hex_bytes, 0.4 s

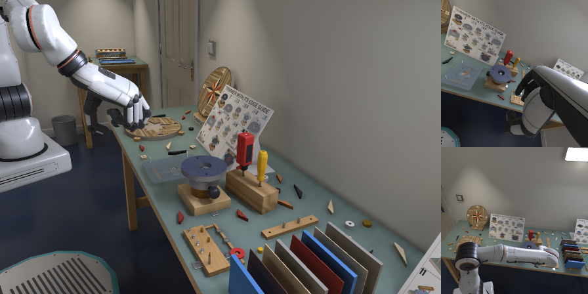R -243 312 756, -3 99 14, 97 -1 26, 29, tips 22 29 160, 24 97 157, 9 62 105, -14 57 94, -30 55 85. Base. Camera 1434, 2 41 91, 100 -4 0

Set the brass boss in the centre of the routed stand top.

AA7CC58847498B2B31D6D80C8317DF8057EC806800800800800800800800800800800800800
